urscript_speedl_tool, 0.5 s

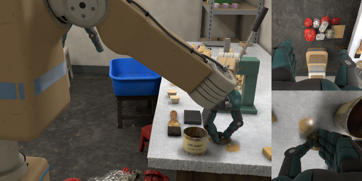R 315 550 1020, 0 100 0, -99 0 14, 17, tips 0 -23 181, 43 19 184, 14 19 184, -14 19 184, -43 19 184. L -254 293 1328, 0 100 0, 99 0 -13, 156, tips 0 97 180, 43 -93 183, 14 -93 183, -14 -93 183, -43 -93 183. Camera 582, 0 35 94, 100 0 0

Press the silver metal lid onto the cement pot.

speedl(in_tool([0.001, 0.001, -0.030, 0.00, 0.00, 0.00]), a=5) # right
rq_move(255) # right
set_thumb([0.000, 0.035, -0.014]) # right
set_index([0.000, -0.008, -0.005]) # right
set_middle([0.000, -0.009, -0.005]) # right
set_ring([0.000, -0.020, -0.005]) # right
set_little([0.000, -0.009, -0.005]) # right
speedl(in_tool([0.000, 0.000, 0.000, 0.00, 0.00, 0.00]), a=5) # left
rq_move(0) # left
set_thumb([0.000, 0.000, 0.000]) # left
set_index([0.000, 0.000, 0.000]) # left
set_middle([0.000, 0.000, 0.000]) # left
set_ring([0.000, 0.000, 0.000]) # left
set_little([0.000, 0.000, 0.000]) # left
